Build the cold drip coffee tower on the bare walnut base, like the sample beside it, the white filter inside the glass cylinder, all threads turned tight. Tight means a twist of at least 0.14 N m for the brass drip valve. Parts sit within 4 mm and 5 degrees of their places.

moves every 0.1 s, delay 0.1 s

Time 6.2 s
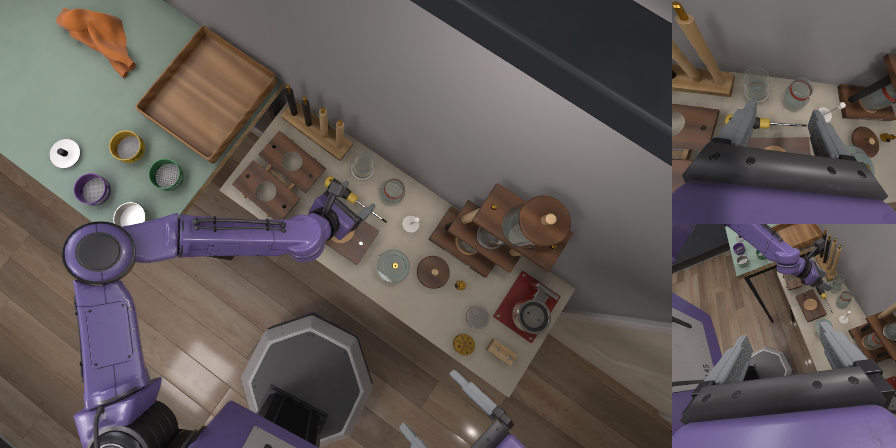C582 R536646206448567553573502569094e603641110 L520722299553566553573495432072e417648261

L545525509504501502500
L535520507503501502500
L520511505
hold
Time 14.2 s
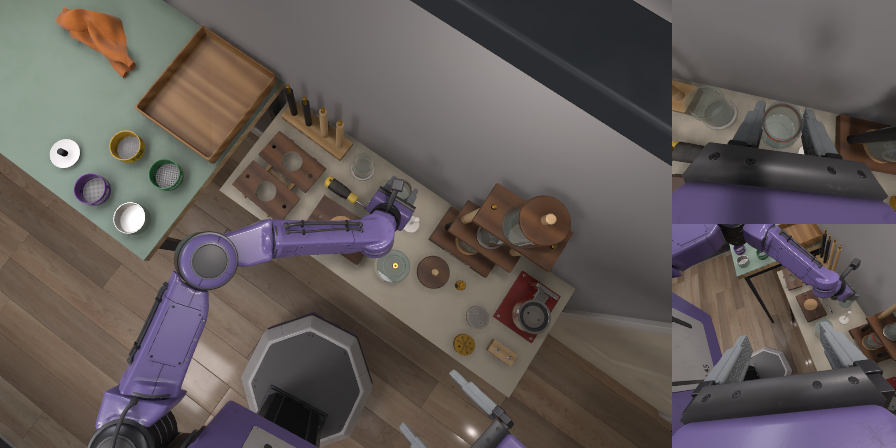C582 R536646206448567553573502569094e603641110 L546727304541566563584500445050e448654258

L481492477500504500500
L464497477500504500500
L452499477500504500500
L444500478500505500500
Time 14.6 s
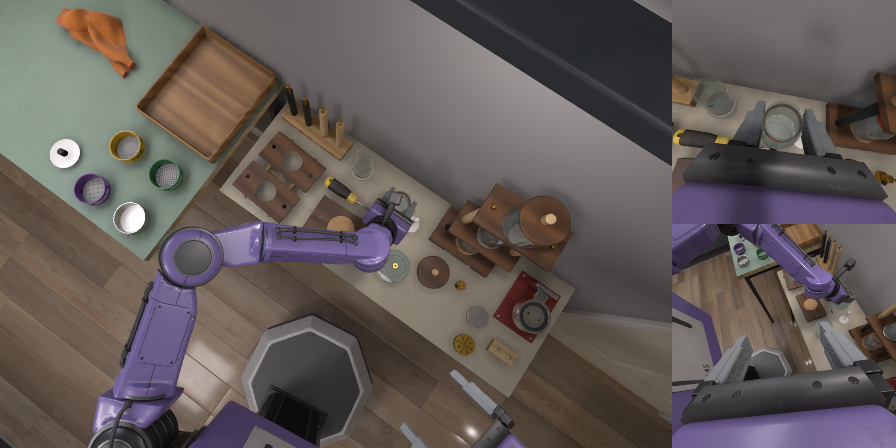C582 R536646206448567553573502569094e603641110 L538724296544566561581500441050e437649261

L441500479500505500500
L441502480499505500500
L445504481499504500500
L455508484499504500500
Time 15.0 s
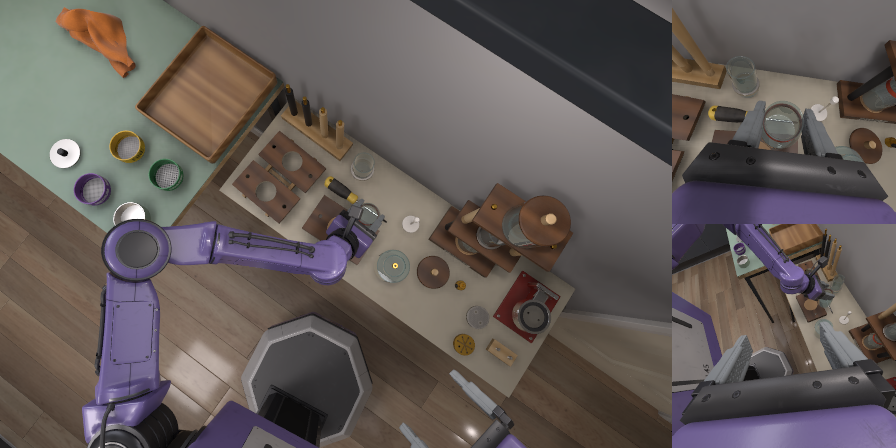C582 R536646206448567553572502569094e603641110 L518724289548566558577500437050e416647261

L467513488
L481519493
L491523497500501501500
L498517499
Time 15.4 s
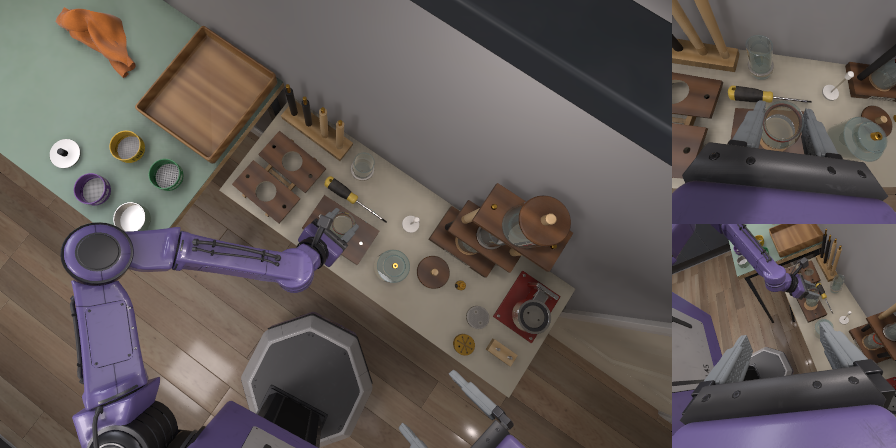C582 R535646206448567553573502569094e603641110 L507729285549566556575499434050e409650260

L500509500
hold
hold
hold
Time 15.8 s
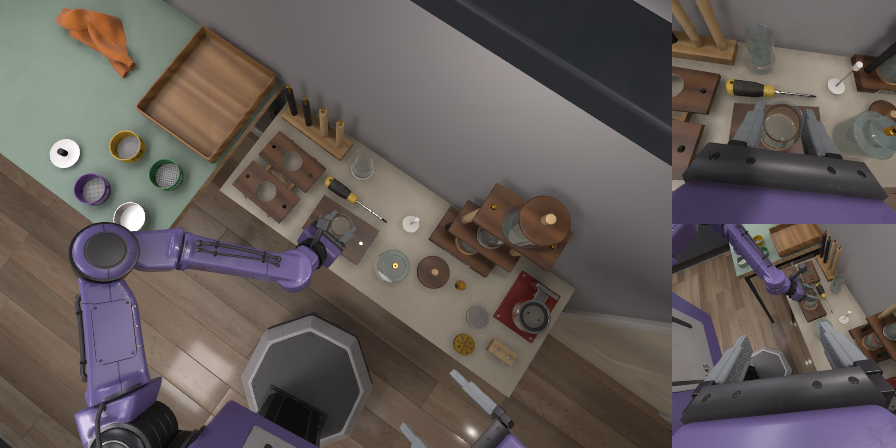C582 R536646206448567553573502569094e603641110 L507732285549566556575500434050e409651260

hold
L500502500
L501503500501500499500
L501505499
L500505499
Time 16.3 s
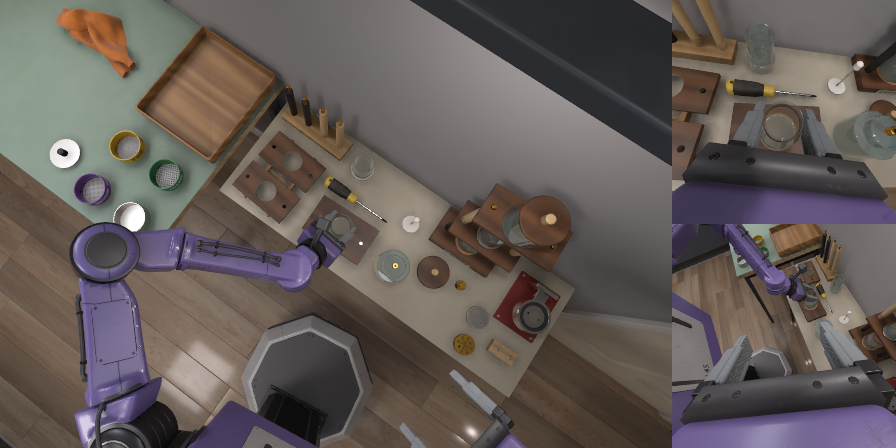C582 R536646206448567553573502569094e603641110 L507733285550566556575500434050e409652260

L500503500500500500500
L500500500
hold
hold
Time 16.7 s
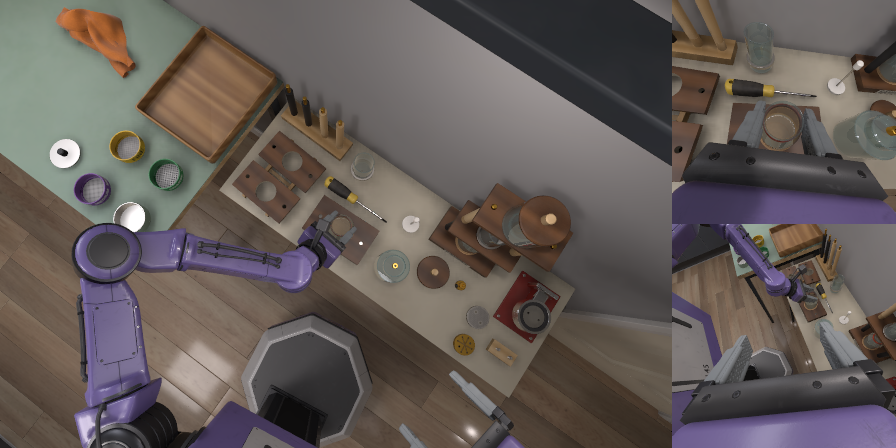C582 R536646206448567553573502569094e603641110 L507734285550566557575500434050e410652260

hold
hold
hold
L500500500500500500522
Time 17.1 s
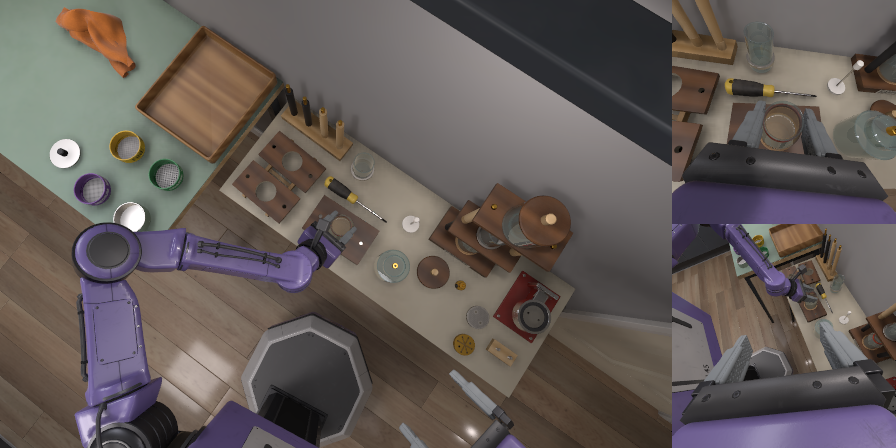C582 R536646206448567553573502569094e603641110 L507734285550566557575500434050e410652260

hold
hold
hold
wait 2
L494490493
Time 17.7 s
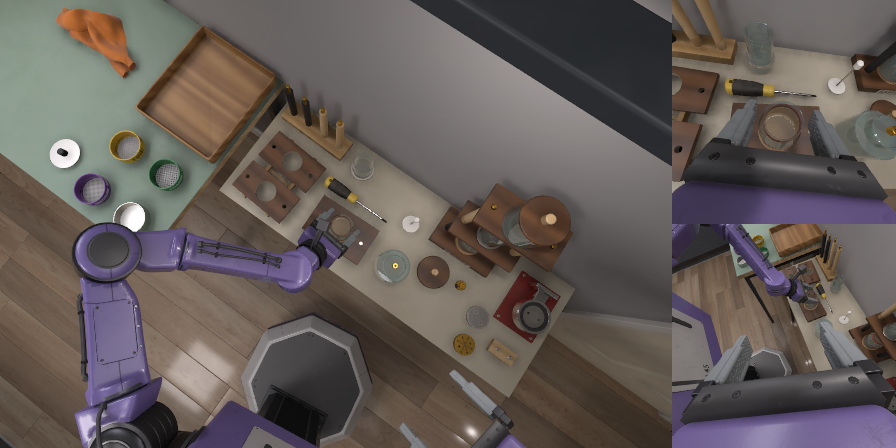C582 R536646206448567553573502569094e603641110 L507734285550566557575500434072e410652260

L487481486
L482474481
L481475484
L483481503500498500500
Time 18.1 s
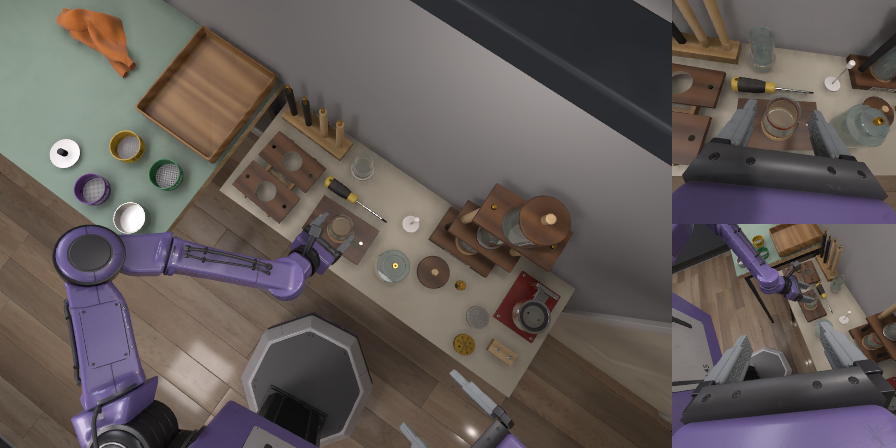C582 R536646206448567553573502569094e603641110 L502726279550565557575500434072e403648258

L485489526500496500500
L485495549500493500500
L484497561500493500500
L482496567500492500500
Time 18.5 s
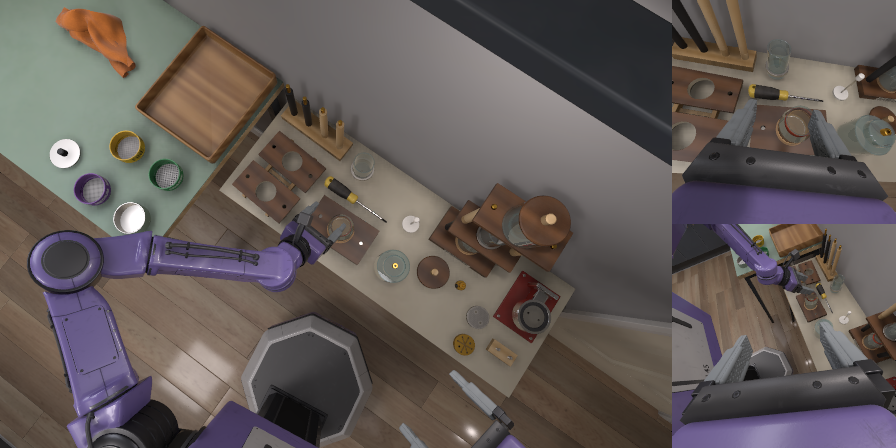C582 R536646206448567553573502569094e603641110 L497723293546565560579500439072e398646256

L481494567500492500500
L481493566500492500500
L480492566500493500500
L480492566500493500500
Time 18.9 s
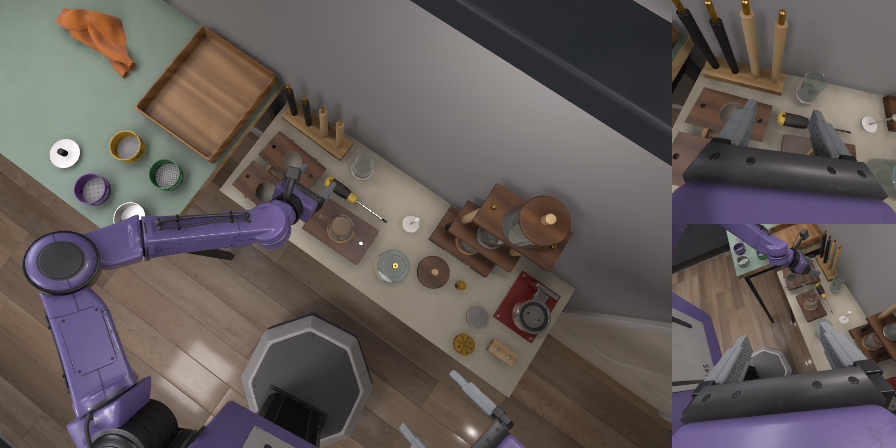C582 R536646206448567553573502569094e603641110 L490721316540566564584500446072e399645256

L479492567500493500500
L480493565500492500500
L480493562500492500500
L484494553500494500500
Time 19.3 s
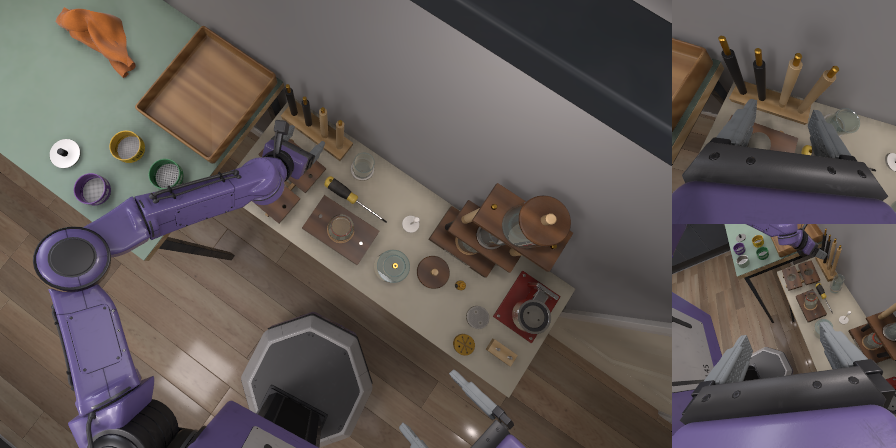C582 R536646206448567553573502569094e603641110 L483719340535566567589499454072e404644258

L487495541501496500500
L493497524
hold
L499500502500499501500
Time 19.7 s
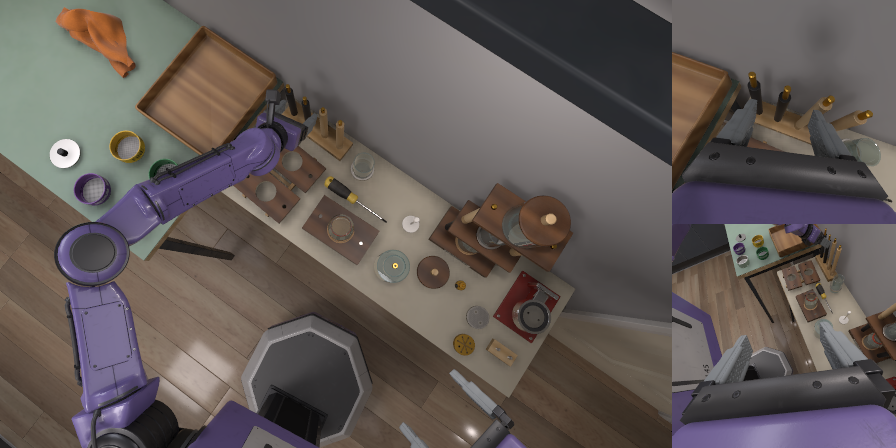C582 R536646206448567553573502569094e603641110 L480717351532566568590500457072e409644260

hold
hold
L503506506500500500464
L507512512
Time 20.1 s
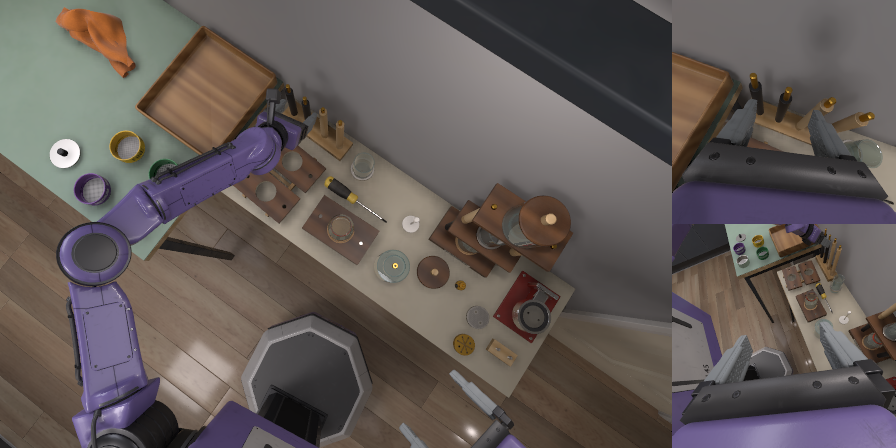C582 R536646206448567553573502569094e603641110 L480718351531566568591500458055e410644260

L509518518
L510518520
L509517519
L508514515
